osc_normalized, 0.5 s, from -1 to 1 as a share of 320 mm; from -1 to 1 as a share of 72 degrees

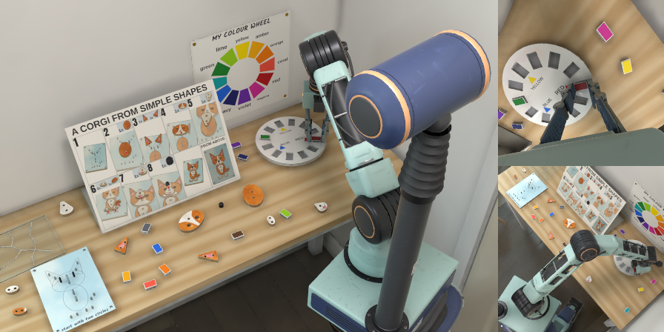R 460 -363 39, 1 0 -100, -81 -59 0, 29. Base. Camera -346 835 1314, 48 -53 -70, -76 -65 -2

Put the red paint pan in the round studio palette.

[0.001, 0.000, -0.006, 0.000, 0.000, 0.000, 0.36, 0.000, 0.000, 0.000]
